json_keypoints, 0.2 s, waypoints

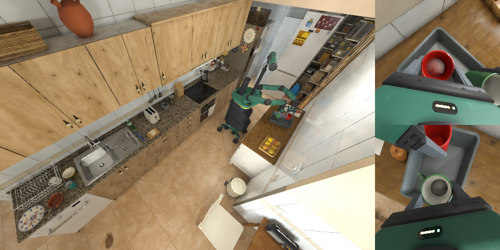R 569 31 162, 24 19 -95, 62 -78 0, 72. L 696 92 150, 27 -36 -89, -79 -62 1, 79. Base. Camera 490 -2016 1690, -43 42 -80, 70 71 0
{"right": {"points": [539.5, 8.0, 276.3, 539.7, 67.3, 162.2, 597.4, -4.9, 162.3]}, "left": {"points": [663.7, 135.2, 256.7, 657.3, 61.4, 150.1, 735.2, 122.3, 149.2]}, "base": [0.0, 0.0, 0.000]}

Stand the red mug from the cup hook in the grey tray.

{"right": {"points": [540.3, 11.1, 275.8, 542.7, 66.7, 161.6, 595.4, 2.1, 161.6]}, "left": {"points": [669.4, 125.2, 255.7, 665.0, 55.0, 148.8, 737.4, 106.7, 148.9]}, "base": [0.0, -0.1, 0.000]}
